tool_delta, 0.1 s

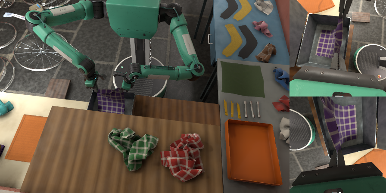R -321 1118 644, 5 99 -15, -14 -15 -98, 4. L -160 1102 630, -46 89 -6, 13 14 98, 3. Base. Camera 1277, -1 88 47, 100 1 0

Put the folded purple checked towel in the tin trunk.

R499488515505500500499 L494512514496499498502 B500500500
